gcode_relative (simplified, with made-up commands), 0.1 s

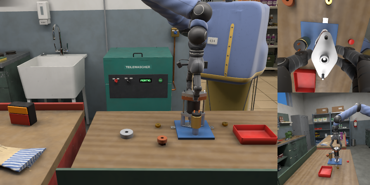R 667 46 173, 0 0 -100, -84 -53 0, 49, tips 0 -37 176, 15 34 178, -15 35 178. Base. Camera 1693 437 578, -78 -53 -34, -56 83 -2

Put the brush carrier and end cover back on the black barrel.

G91 G1 X0.0 Y0.0 Z0.0 A-0.1 B0.1 C-0.1 S51.0
M100 (thumb) 0.0 -1.4 0.2
M100 (index) 0.0 1.4 0.3
M100 (middle) 0.0 1.3 0.1
